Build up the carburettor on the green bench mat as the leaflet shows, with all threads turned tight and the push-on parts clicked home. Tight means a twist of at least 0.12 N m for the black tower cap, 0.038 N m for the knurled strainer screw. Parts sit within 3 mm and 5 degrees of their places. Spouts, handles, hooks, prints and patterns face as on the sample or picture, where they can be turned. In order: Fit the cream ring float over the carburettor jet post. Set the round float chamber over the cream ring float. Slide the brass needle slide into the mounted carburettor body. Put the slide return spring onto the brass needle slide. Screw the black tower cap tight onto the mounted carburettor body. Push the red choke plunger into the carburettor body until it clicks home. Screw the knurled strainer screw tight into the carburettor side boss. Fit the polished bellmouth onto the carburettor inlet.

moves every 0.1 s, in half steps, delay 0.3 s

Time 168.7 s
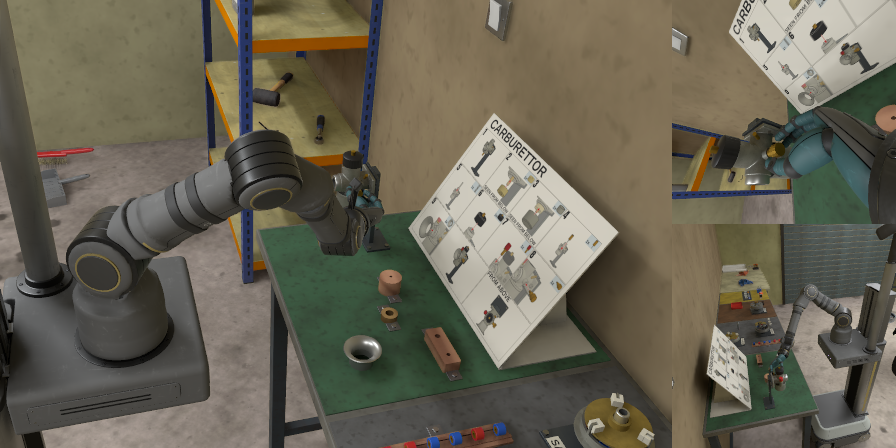C534 R522685548472500596583550525025t513520604i520558605m505558605e483618451

R509502453479522516500t500483500i500517500m500516500
R505504455472528520500t500481500i500518500m500518500
R504504453471530522500t500483500i500516500m500516500
R502506449469530523500
R501508448469530523500
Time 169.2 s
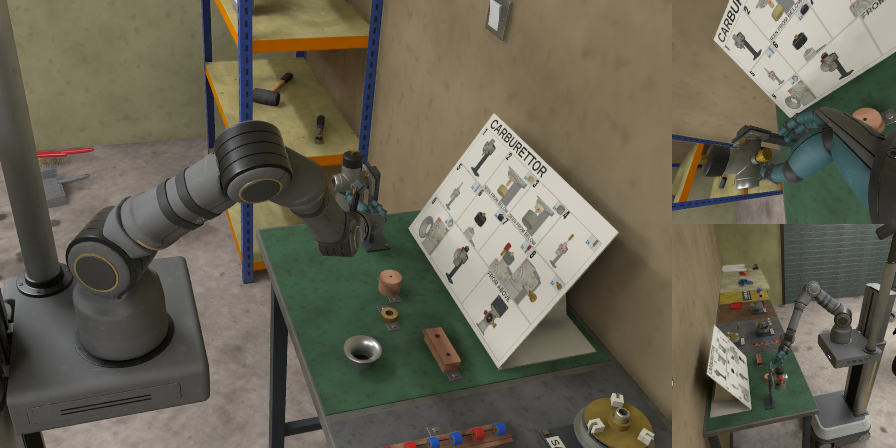C534 R524686541479506598582556514052t513507605i520572605m506572605e479614449

R498510445469530523500
R499510443469530523500
R499510441469532523500
R499510441469530523500
R498510439471530522500
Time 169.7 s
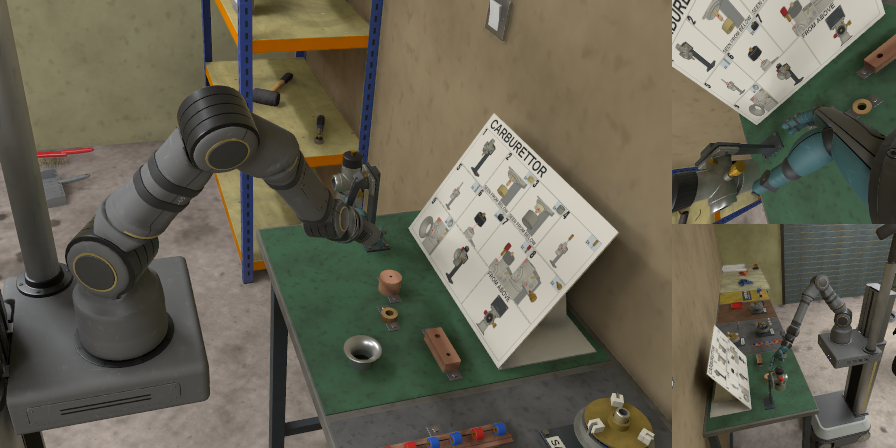C534 R524688531498526597571569483079t513493604i520585605m506585605e469604451

R498510439471530522500
R496510438471530522500
R496510441471530524500
R498510439471530524500
R498510439471530524500e492494506
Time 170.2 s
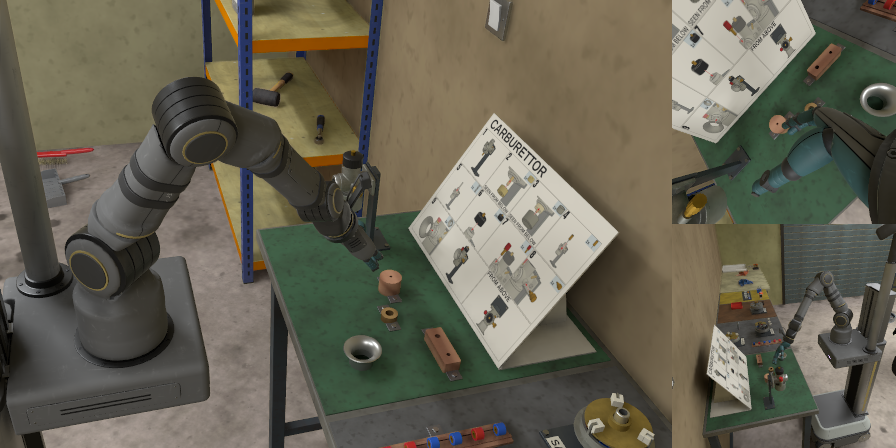C534 R524691518513547587552572454080t513493604i520585605m506585605e462600447

R498512439469530523500e495494514
R496512443469530523500e500498514
R498512445469530523500
R499512443469532523500
R501514445469530523500
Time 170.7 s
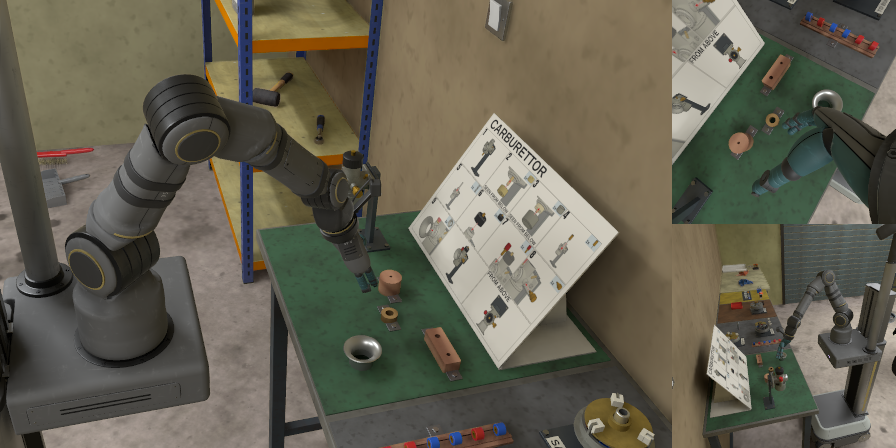C534 R524694504521567571527566430080t513493604i520585605m506585605e460598446

R499516446469530523500
R501518448469530523500
R501518450469530523500
R502520452469530523500
R502522455471530522500
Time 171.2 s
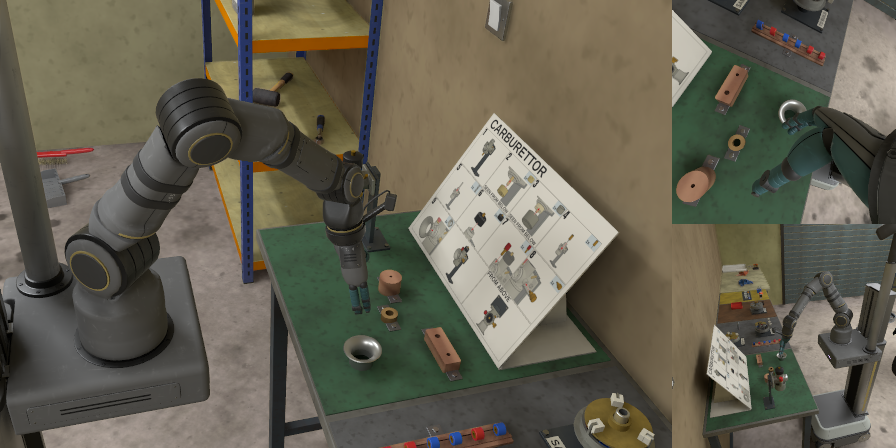C534 R523698492521584550500551414080t513493604i520585605m506585605e463600447

R504524456471530522500
R504528459471530522500
R505530463469530523500
R507534465469530523500
R507536467469530523500
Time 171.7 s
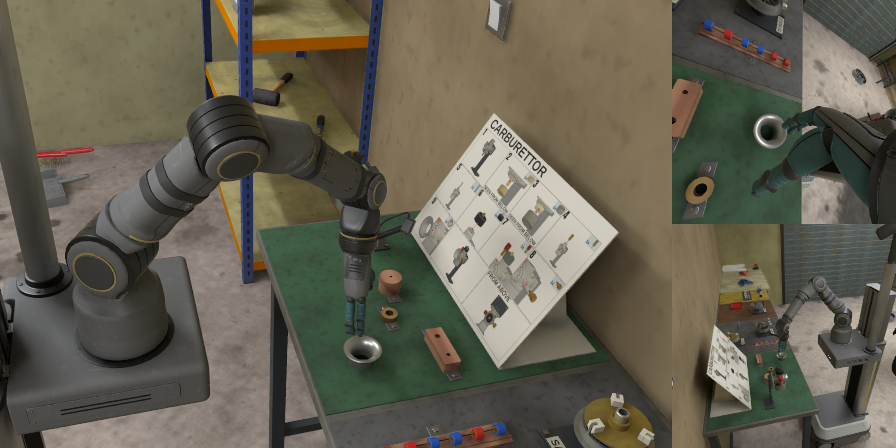C534 R523702482515595526473530408080t513493604i520585605m506585605e472606450

R507536470471528522500
R505526480479520513500
R503514489
R501504496496504501500
hold
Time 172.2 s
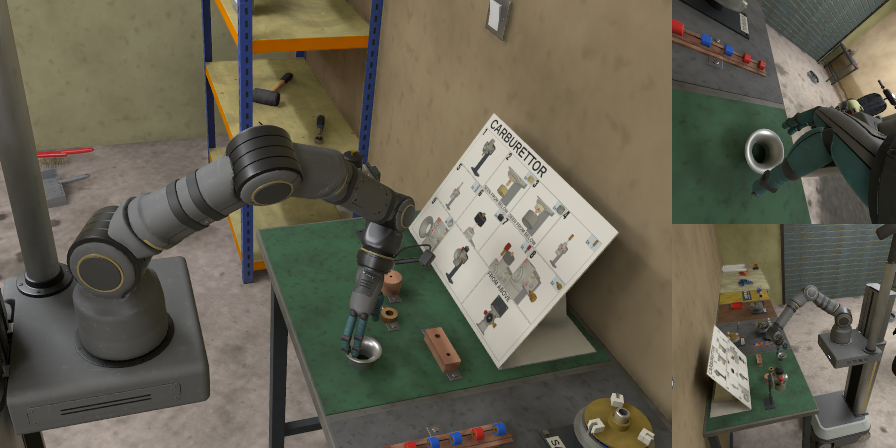C534 R524710474502600503451503413080t513493604i520585605m506585605e483618454

hold
hold
R501512499
R501524499
R500536500
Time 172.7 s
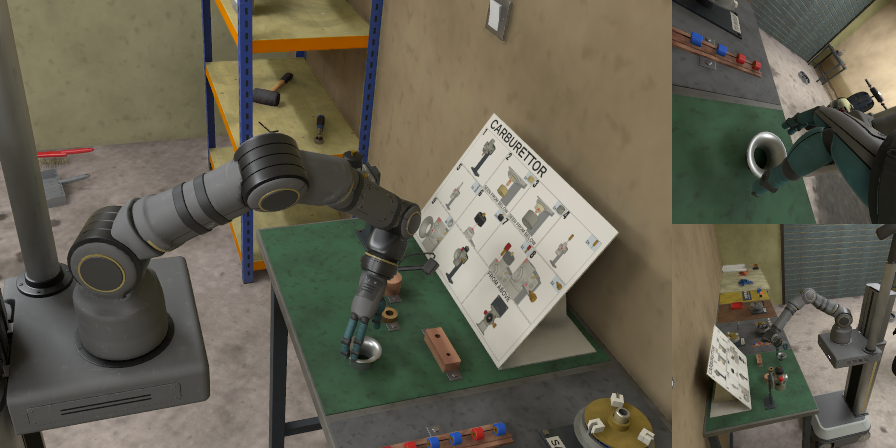C534 R524711473500600500448500415080t513493604i520585605m506585605e485621456

R500538500503500500500
R499536499
R500530497t500503500i500497500m500497500
R499522499t500505500i500495500m500495500
R500514500t500505500i500495500m500495500
